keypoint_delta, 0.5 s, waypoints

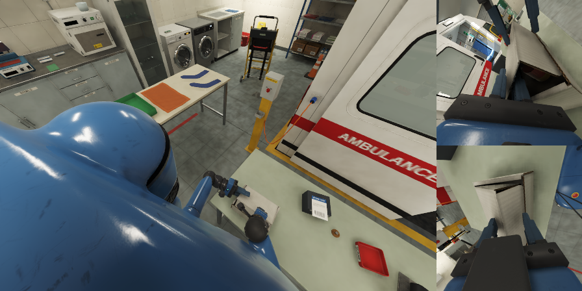R 194 780 157, 28 88 38, -52 47 -71, 57. L 154 794 259, 90 19 -38, -33 88 -34, 17. Base. Camera 920, 0 80 60, 100 0 0

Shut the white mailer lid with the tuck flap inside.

R501500502494508493497499498 L483497504499507499503494504 B500500500
